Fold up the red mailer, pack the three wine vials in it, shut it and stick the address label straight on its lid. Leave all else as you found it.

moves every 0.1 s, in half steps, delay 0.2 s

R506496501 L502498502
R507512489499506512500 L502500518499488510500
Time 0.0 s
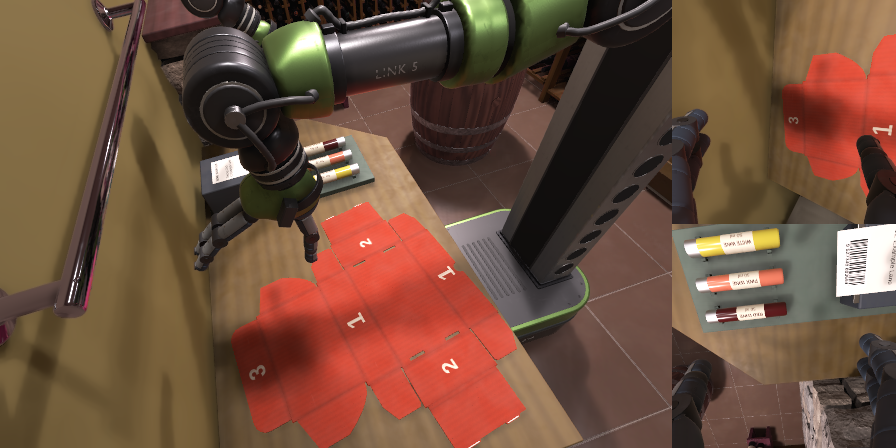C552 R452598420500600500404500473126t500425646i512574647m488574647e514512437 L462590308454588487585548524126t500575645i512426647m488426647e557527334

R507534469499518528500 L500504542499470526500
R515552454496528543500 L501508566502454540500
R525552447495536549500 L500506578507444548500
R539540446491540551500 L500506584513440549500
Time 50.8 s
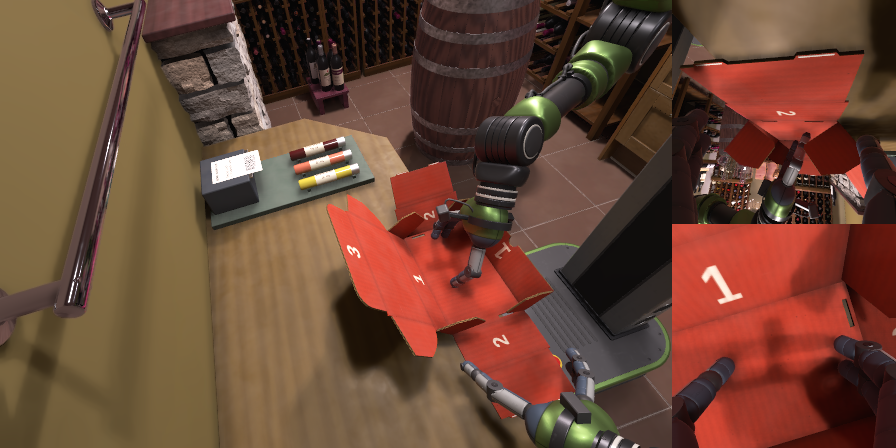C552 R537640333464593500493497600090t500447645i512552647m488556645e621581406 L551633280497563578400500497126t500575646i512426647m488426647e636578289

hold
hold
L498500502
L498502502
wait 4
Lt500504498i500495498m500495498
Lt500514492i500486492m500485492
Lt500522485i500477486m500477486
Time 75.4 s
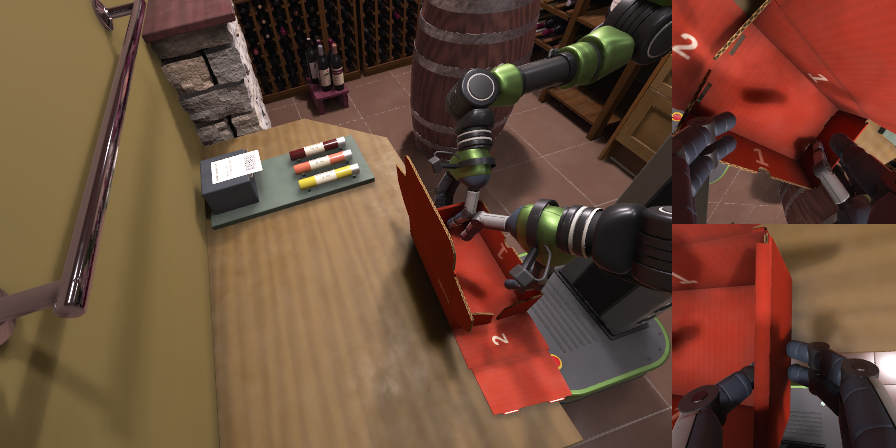C552 R541638355473592471471521593007t500486644i512510646m488509645e633581413 L547620321471592528436460566085t500551646i512449647m488449647e660581305

L460528586480522520500
L472520577
L487512554
hold
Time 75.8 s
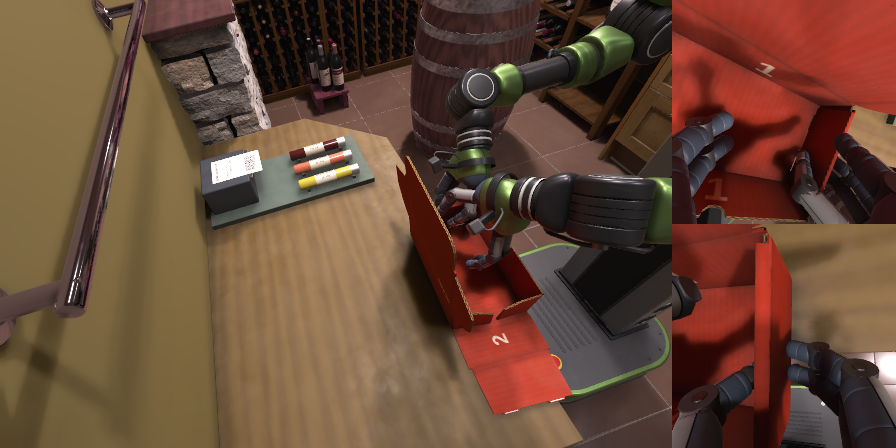C552 R541638355473592471471521593007t500486644i512510646m488509645e633581413 L539625336462591519454464581089t500554646i512448647m488447647e655581305

hold
hold
hold
hold
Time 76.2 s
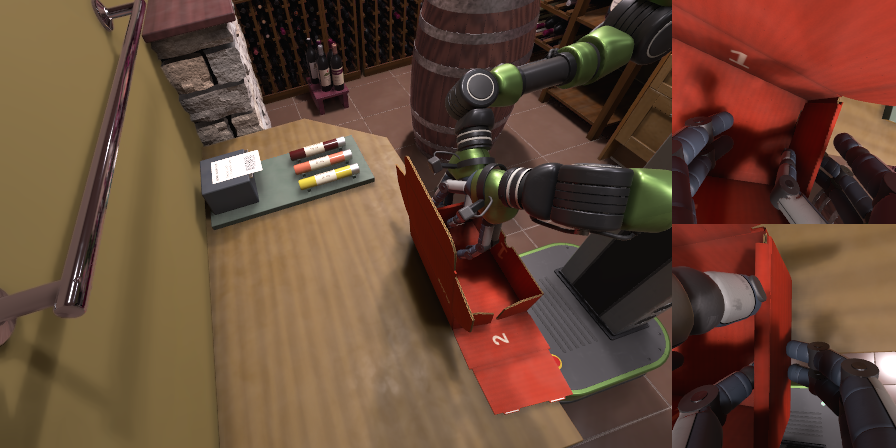C552 R541638355473592471471521593007t500486644i512510646m488509645e633581413 L538626341461590519455464582089t500554646i512448647m488447647e653581305

L502508500
L502516500500498500500
L502522500
L502522500
L502520500
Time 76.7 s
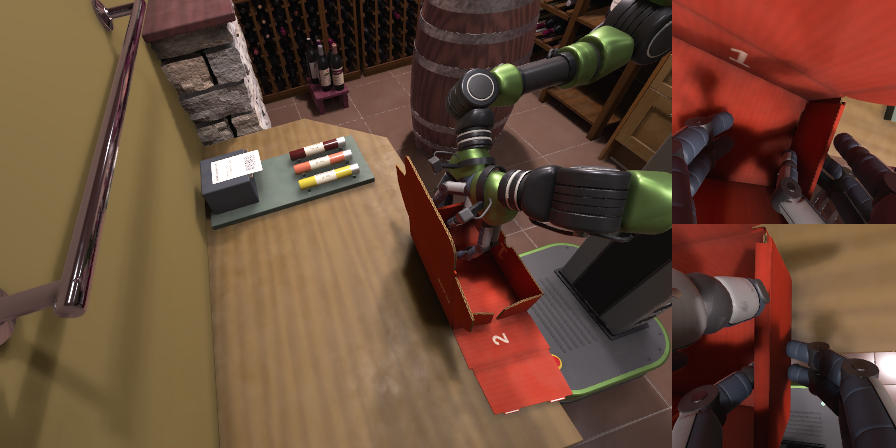C552 R541638355473592471471521593007t500486644i512510646m488509645e633581413 L538628341461590519455464581089t500554646i512448647m488447647e653581305

L502520498
L502524498
L504528498
L502530498
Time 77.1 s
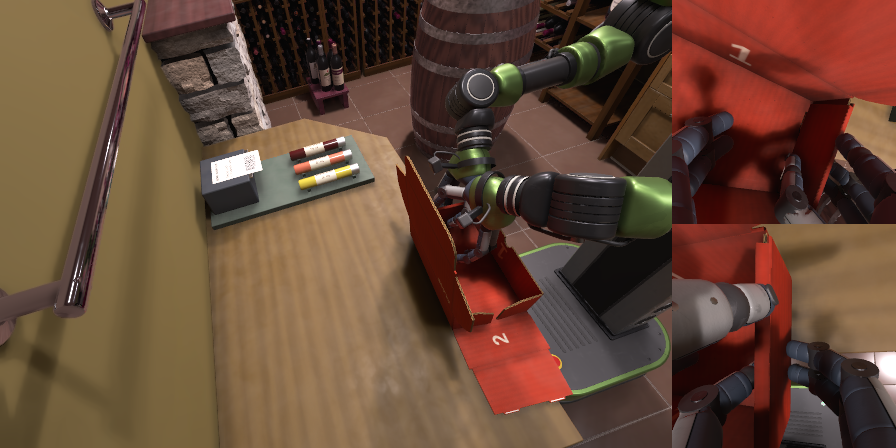C552 R541638355473592471471521593007t500486644i512510646m488509645e633581413 L537630341460590519455463581091t500556645i512448647m488447647e653581305

Ri500496499m500495498 L502534498t500495501
Rt500505499i500495498m500494497 Lt500493502
Ri500494498 Lt500490502
L502526500t500487503
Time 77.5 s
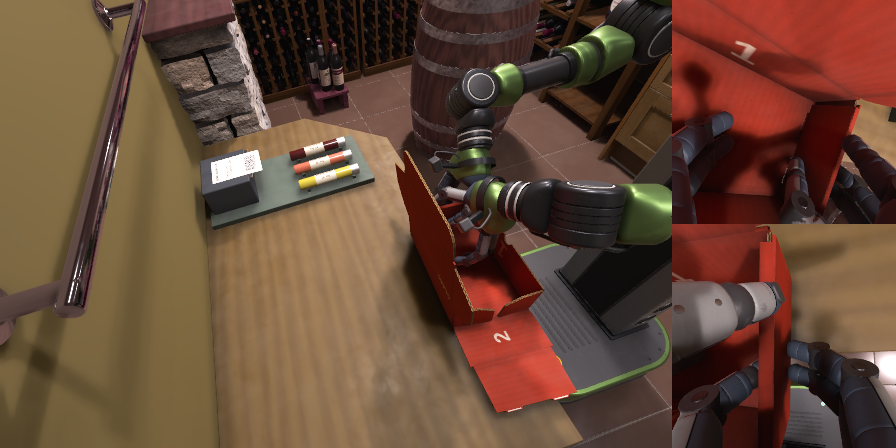C552 R541638355472592471471521593007t500486644i512511646m488510645e633581413 L537632341459589521456460580097t500562644i512448647m488447647e653581305

Rt500505498m500493497 Lt500485503
Lt500483503
Lt500482503
Rt500504499i500495498m500495498 Lt500481503
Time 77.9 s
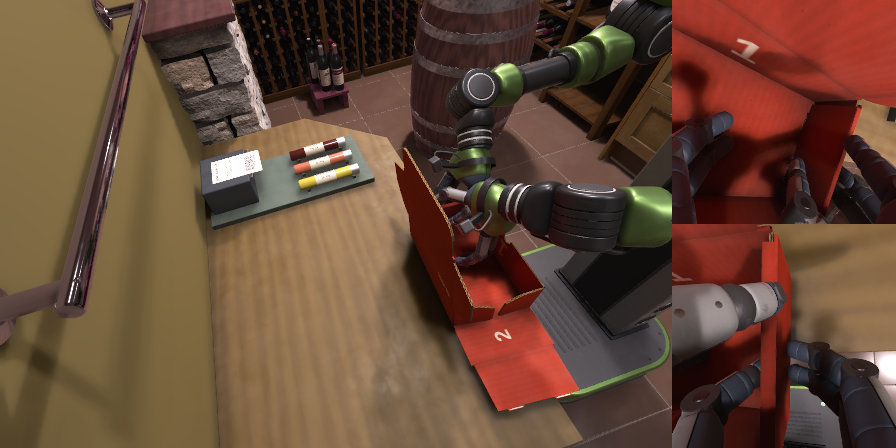C552 R541638355472592471471521593006t500487644i512510646m488509645e633581413 L538632341458588522456459580098t500562644i512448647m488447647e654581305

R500498500t500501500i500498500m500498500 Lt500480503
R500496500t500499500i500501500m500501500 Lt500479503
R500492500t500498500i500503500m500502500 Lt500479503
R500490500t500497500i500504500m500503500
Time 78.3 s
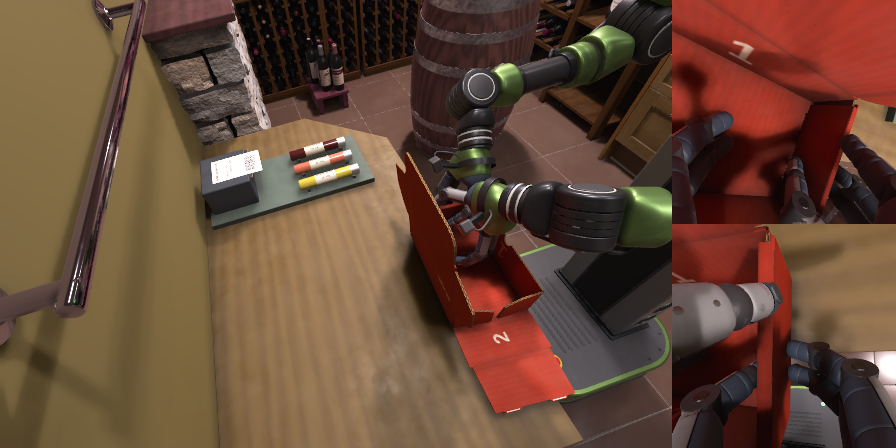C552 R541638355472592471471521593007t500486645i512511646m488510646e633581413 L537632341458588522456459580094t500559644i512448647m488447647e654581305

Rt500497500i500505500m500504500 Lt500480502
R498494500t500491500i500511500m500511501 Lt500480502
Rt500493500
Rm500508501 L504530498t500480502
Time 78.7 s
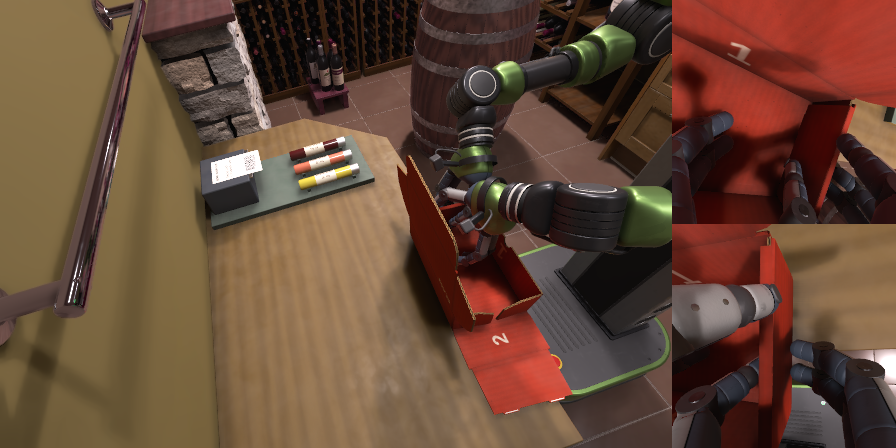C552 R541637355473592471470521593015t500482645i512515646m488513645e633581413 L537632341457588522456458580092t500556645i512448647m488447647e654581305

Rt500498500m500504500 Lt500480502
hold
Lt500480502
Rm500501500 Lt500479502
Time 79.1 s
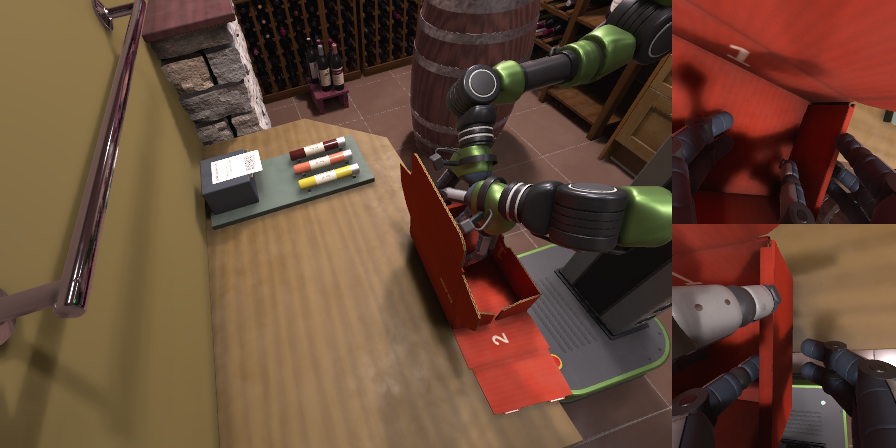C552 R541637355473592471470521593030t500476645i512524646m488523646e633581413 L537631341457588522456458580091t500555645i512448647m488447647e654581305

R496502500
R494502499
Lt500479501
hold
hold
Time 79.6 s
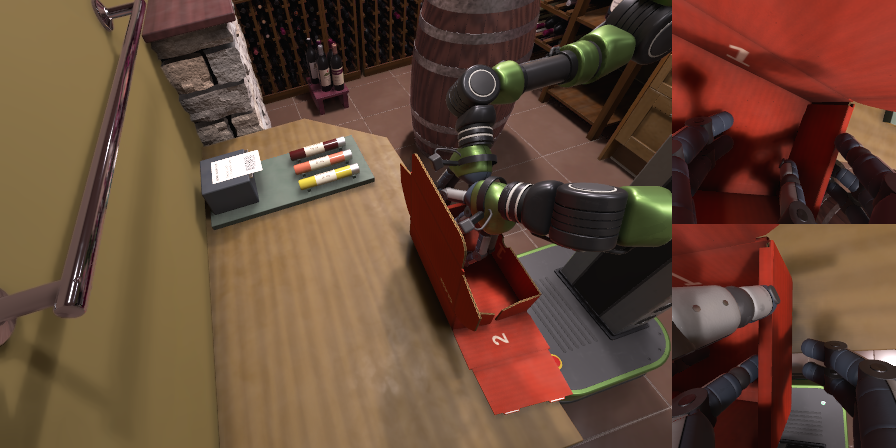C552 R541637355473592471471521593031t500475645i512524646m488524646e633581413 L537631341457588522456458579090t500555646i512448647m488447647e654581305

hold
hold
R502490502t500491500i500509500m500509500 L504492500t500486500i500508500m500507500
R504480504t500485500i500514500m500514500 L506458499487502491500t500487500i500511500m500511500
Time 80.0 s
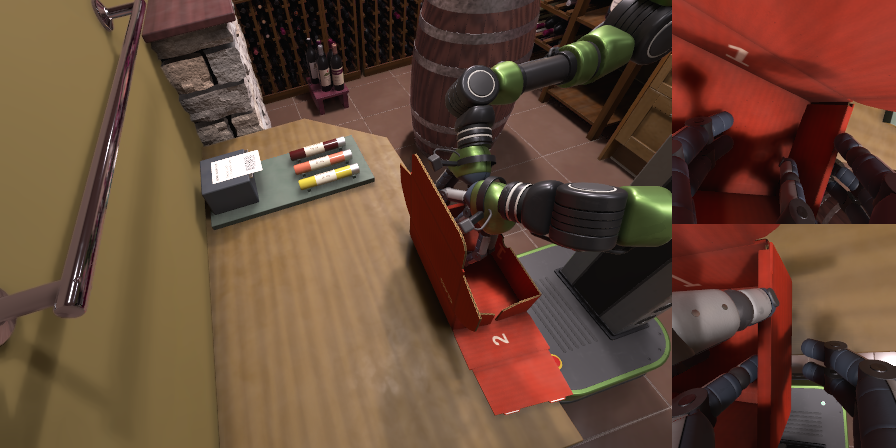C552 R541637355473592471471521593031t500475645i512524646m488524646e633581413 L537631341457588522456458579090t500554646i512448647m488447647e654581305

R507470505t500487500i500513500m500513500 L517434488473508495500i500511500m500511500
R509466505 L531424473458516502500t500488500i500512500m500511500
R513464505 L547430451453526509500t500489500i500512500m500511500
R515464507 L557446430455532511500t500497500i500502500m500502500
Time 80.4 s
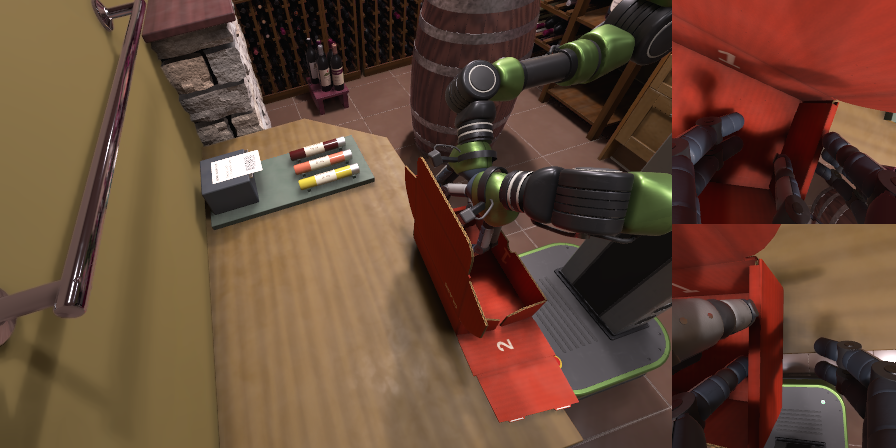C552 R541634356473592471471521593056t500462645i512536646m488536646e633581413 L538626340460590517457466583067t500542646i512458647m488457647e654581305

R513466505 L557464410465534510500t500485497i500510498m500511498
R511466505 L554478398475536507500t500498500i500501500m500502500
R509468505 L551488392481536506500t500487497i500511498m500511498
R508468497502504500500 L549492392481538506500t500503501i500500501m500501500
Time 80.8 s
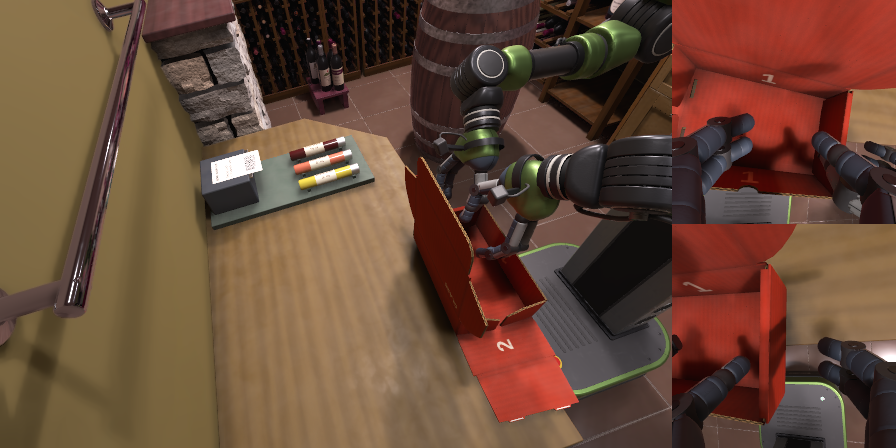C552 R543628357473592471471521593060t500461645i512538646m488538646e635581413 L546617328456590503473484595045t500530645i512468646m488467646e660581304

R502470464514516503500 L546498399473538507500
R496472422528532503500 L543502407461538508500i500497501m500498501
R489476389537542506500 L540506414453538509500
R486482377537546508500 L538508416448538507500
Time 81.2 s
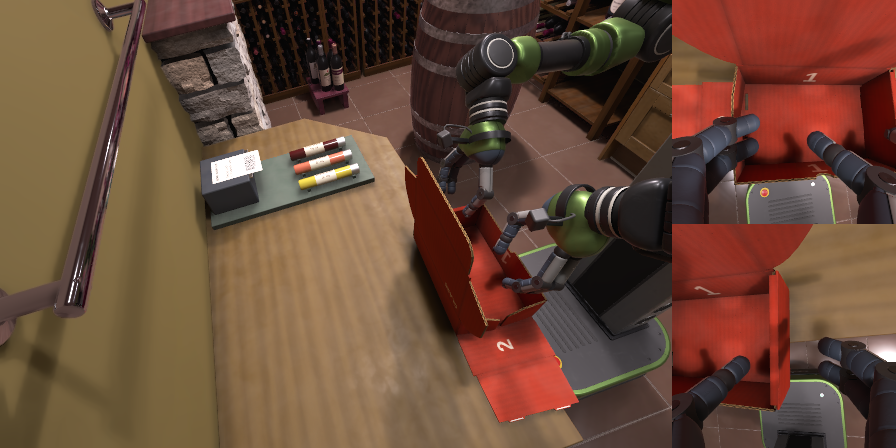C552 R543624355471593476475517595060t500461645i512538646m488538646e636581414 L553616311453588501494495600043t500530645i512470647m488470646e665581306

R490508397529538509500 L536508416446538507500
R493534430519526506500 L538508418444540508500
R498558464 L540508418445540510500
R501570486 L540508418445540510500
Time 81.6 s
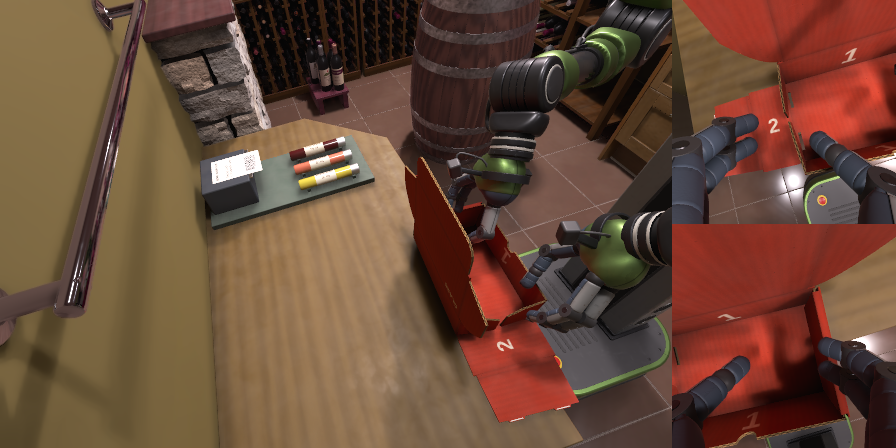C552 R540623338466594501496497600060t500461645i512538646m488538646e626581411 L558618297447584488514523596045t500532645i512469647m488469647e668581307

R504574498 L542514417447538509500
R502574502 L542524417449536509500
R502562502 L543548427456530506500
R502546502 L542572441468522505500
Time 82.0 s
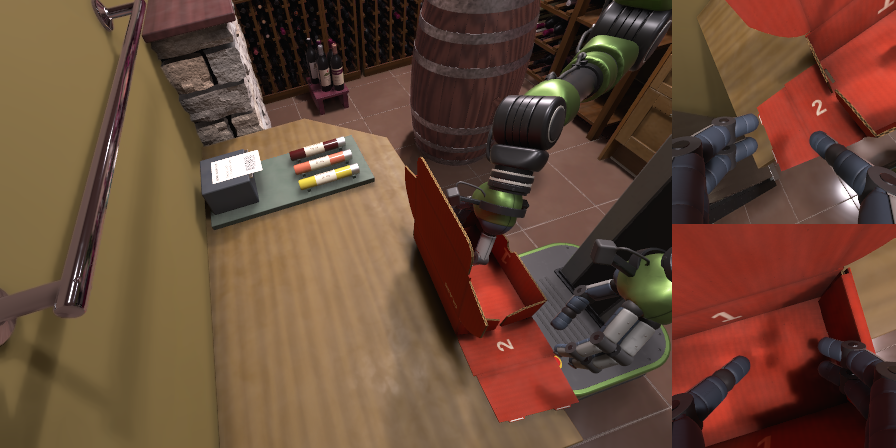C552 R540633335465594505500495600060t500461645i512538646m488538646e623581408 L564619284439575477531550581045t500532645i512469647m488469647e673580310

R502532500 L542594456
R502524502 L541600468490506501500
R502524504 L530578481
hold
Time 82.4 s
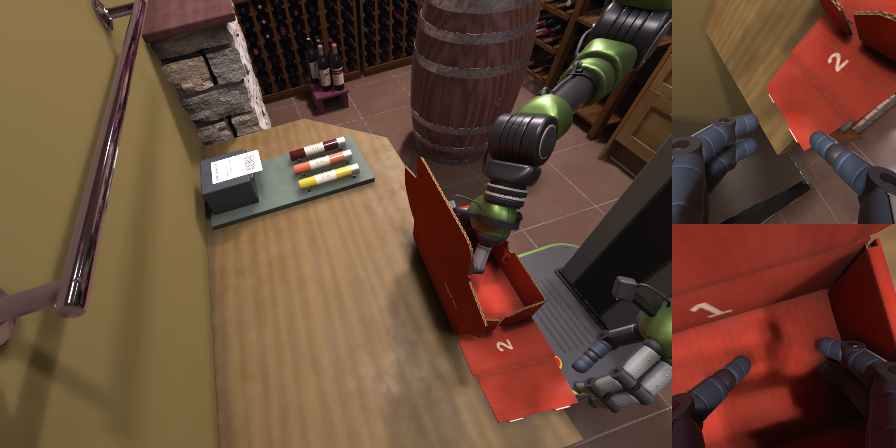C552 R540640335465594505500495600059t500462645i512538646m488539646e623581408 L570630274433569472538564567045t500532645i512469647m488469647e678578314

Rt500498501m500498501
Rm500498502
Rt500497501m500497502
hold
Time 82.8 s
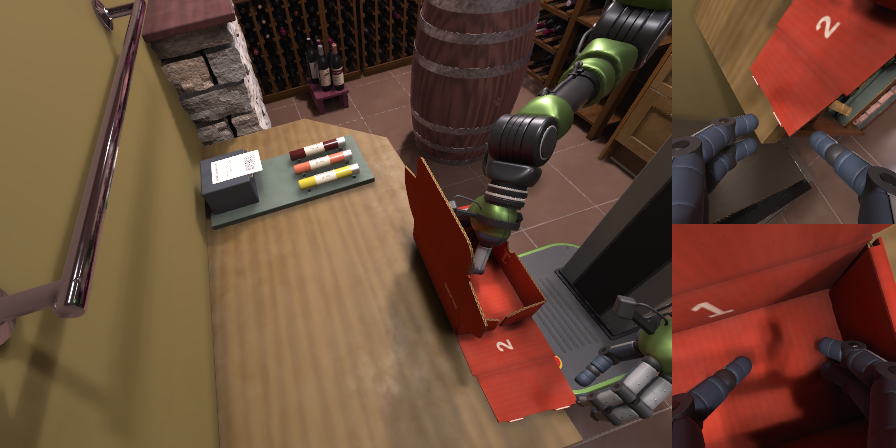C552 R540640334465593504500496600059t500462645i512538646m488540645e623581408 L573638272433569472538565566045t500532645i512469647m488469647e679578316

Rt500497501
Rt500496501m500496502
L496500500
Rm500496502 L494502501
Rt500496501 L494502499
Rt500496502m500496502
hold
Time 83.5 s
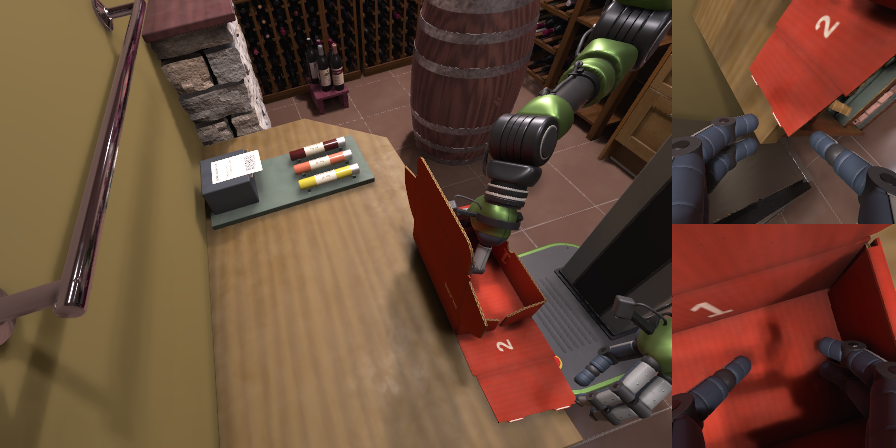C552 R540639335465593505500495600059t500462645i512538646m488539646e623581408 L573638272433569472538565566045t500532645i512469647m488469647e679578316

hold
Rt500495501 L498500500
hold
L498508498
Rt500494500m500496501 L497522492500502500500
L489530489
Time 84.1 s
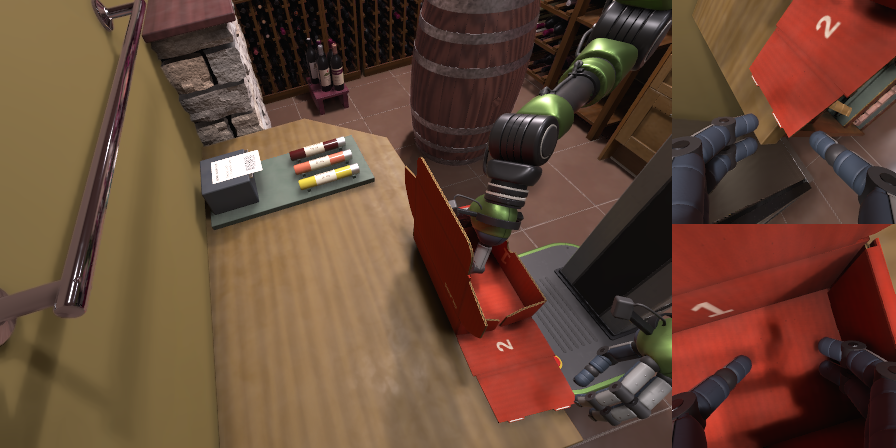C552 R540639335465593504500495600059t500462646i512538646m488539647e623581408 L573638272433569472538565566045t500532645i512469647m488469647e679578316

Rm500495501 L477530486
Rm500496501 L465524487
L459520488
L461510492
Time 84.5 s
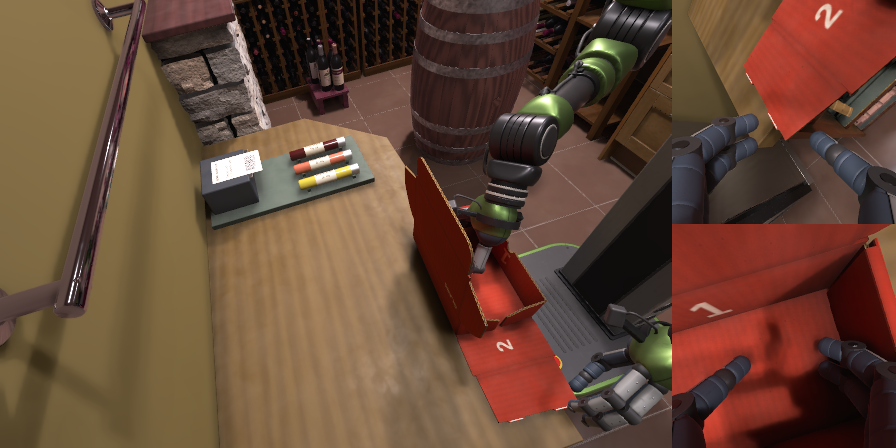C552 R540639335465593505500495600060t500461646i512538646m488538647e623581408 L571642271433569472539565566045t500532645i512469647m488469647e677578315

L471494495
L483476492512496497500
Rt500494500 L492458485533488493500
L496448480555482486500
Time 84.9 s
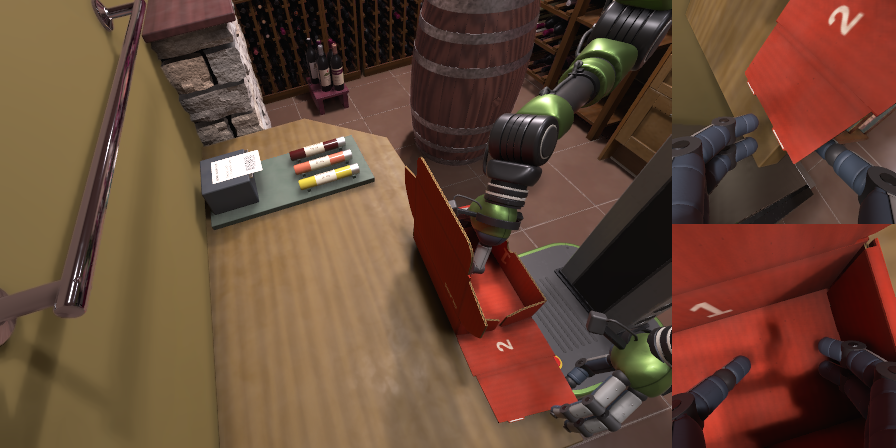C552 R540639335465593505500495600059t500461646i512538646m488538647e623581408 L566643270433569472539564566045t500532645i512469647m488469647e672580312

L496440482567480483500
L493438491572482481500
Rt500495501 L490438503575480482500
L486438518575480482500
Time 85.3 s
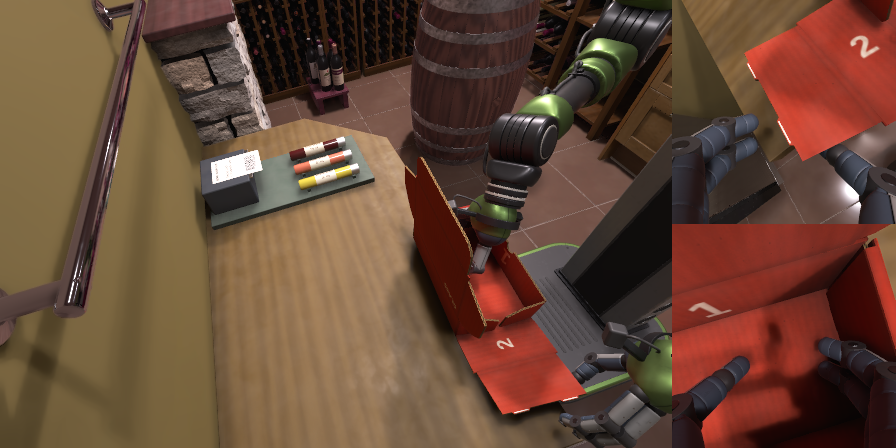C552 R540639335465593505501495600060t500460645i512538646m488538646e623581408 L566635268440579487536541584047t500533646i512469647m488469647e665581310

L481442532575478482500t500498500
L474446545570480481500
L469454555566480481500
Rt500502500i500498500m500497500 L466464564562480480500
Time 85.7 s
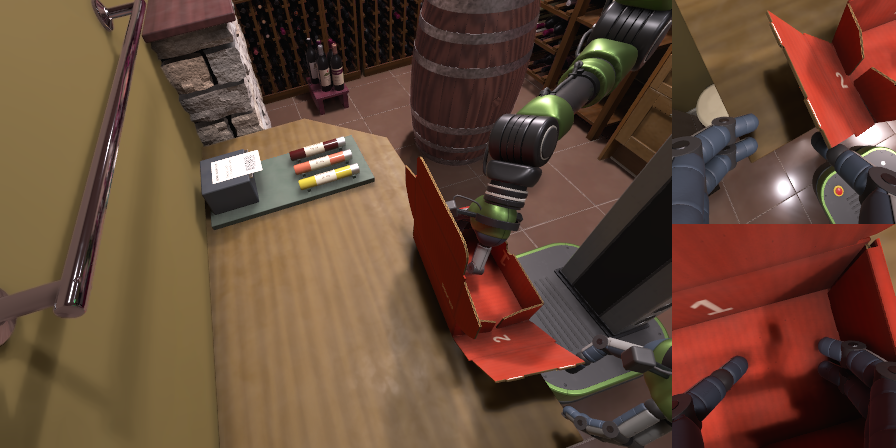C552 R540639334464593505501495600062t500459646i512538646m488538646e623581408 L564627271448584513527502596046t500533646i512469647m488469647e655581303

Rt500508500i500495500m500495500 L463472570556480478500t500499500
Rt500513498i500491499m500491499 L463482572550482477500
Rt500514498i500492499 L463488572542482478500
Rt500511499i500496499m500491500 L469496567532486481500
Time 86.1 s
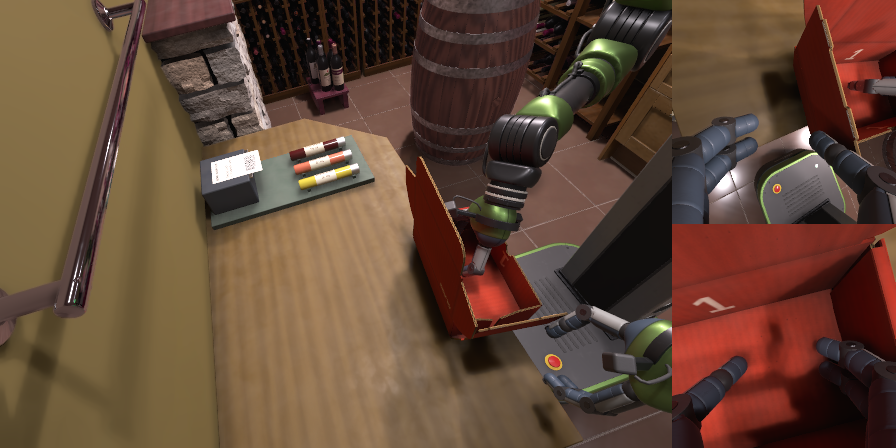C552 R540639334464593504501496600061t500459645i512535646m488539646e623581408 L559621281455582535515468594045t500531646i512469647m488469647e650581299

Rt500504500i500501500m500494501 L472500559521488486500
Rt500499501i500504501m500496501 L475504551513492491500t500501500
Rt500498501i500505501m500497501 L479510546
Rt500497501m500498501 L482516544506498497500t500503500
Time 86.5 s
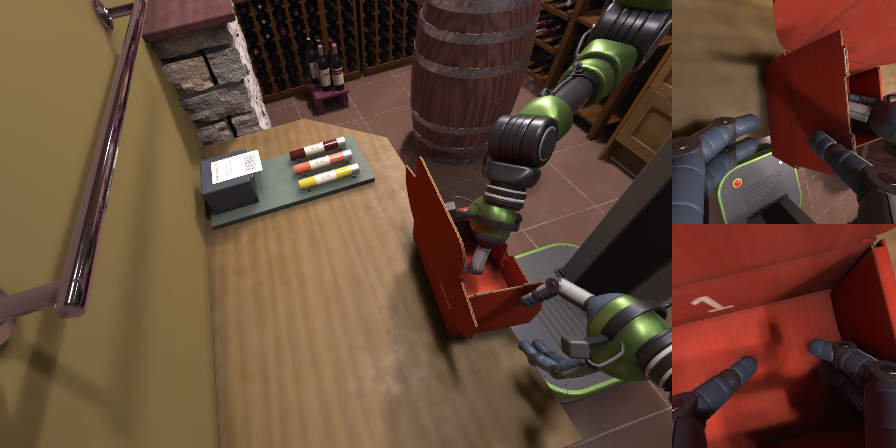C552 R540640334465593505500495600049t500467644i512530646m488538645e623581408 L554620292460580545504452588044t500530645i512469647m488469647e647581298

Rt500496501i500503500 L486522540t500504500
Ri500503500 L493526535
Rt500495501m500499501 L503528530t500505501
L509530525
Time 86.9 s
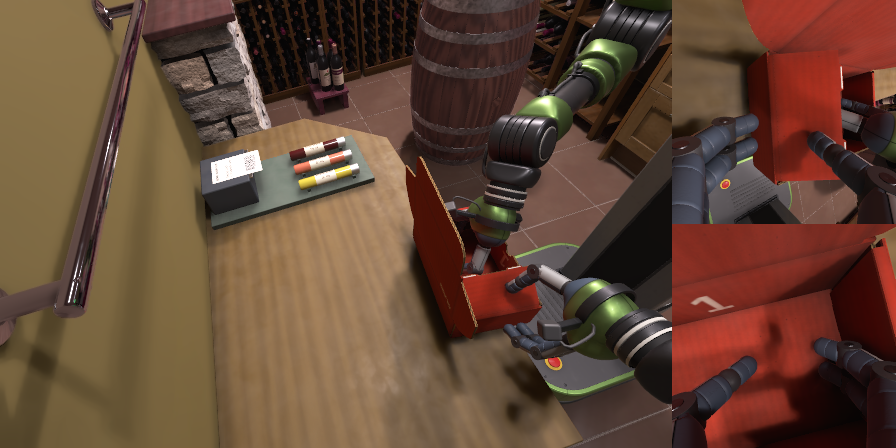C552 R540640334464593505500495600052t500467644i512535646m488538645e623581408 L552622298461579547502449586044t500530645i512469647m488469647e647581299

L512530521496498498500
L508528517490496497500
Ri500501500 L503528514479492496500
L499528512473490495500
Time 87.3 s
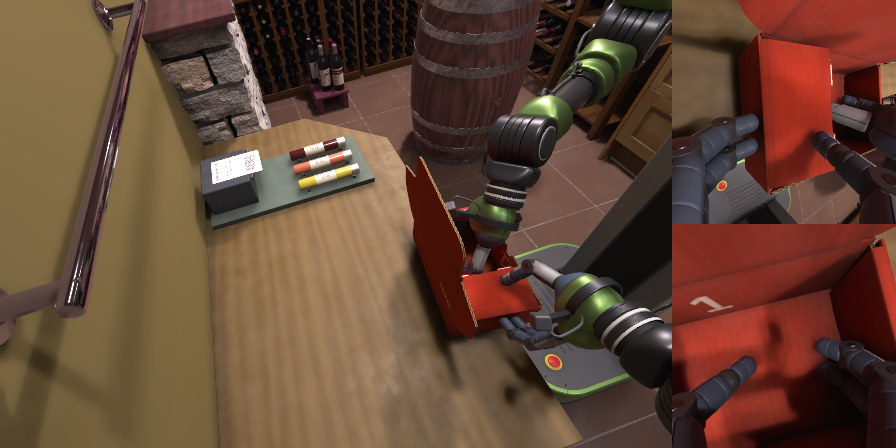C552 R540640334465593505500495600053t500467644i512536646m488537645e623581408 L553627302461579547501450586048t500534646i512469647m488469647e649581301

L499528510471490495500
Rt500495501 L497522508475492494500t500499500
L497514506484494498500
L498508504t500497500i500502500m500502500
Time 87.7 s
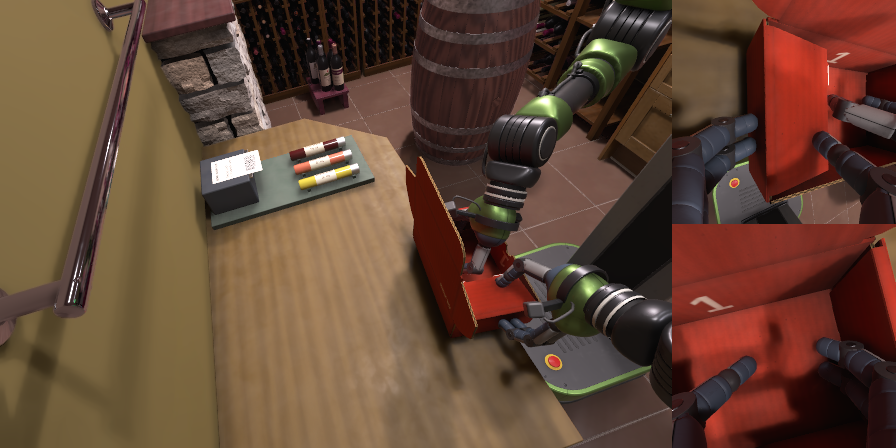C552 R540640334464593505500495600053t500467644i512536646m488537645e623581408 L553631303461586534496461592048t500534646i512469647m488468647e653581303

Lt500495499i500505499m500505499
hold
Lt500495499i500505499m500505499
L498502502t500497500i500504500m500504500
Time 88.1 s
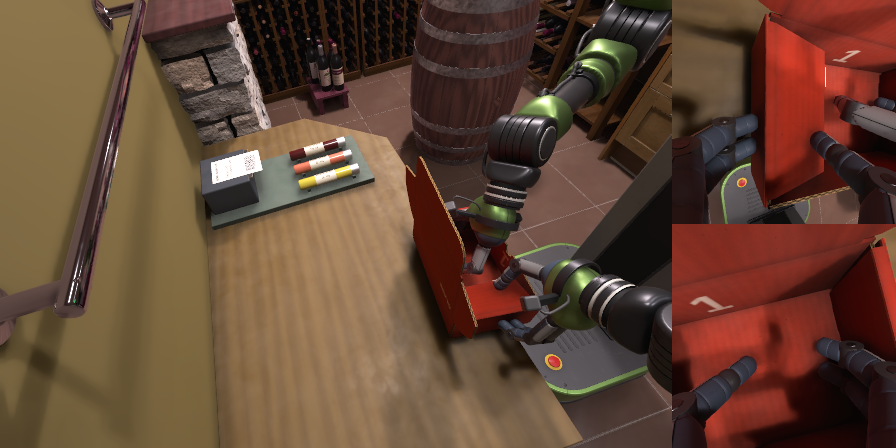C552 R540640334464593505500495600053t500467644i512536646m488537645e623581408 L553632303461588529494467594045t500532645i512470647m488469646e655581304

Lt500499500i500503500m500503500
Li500502500m500502500
L496506500498500498500t500496499i500505499m500506499
L490512497492500497500
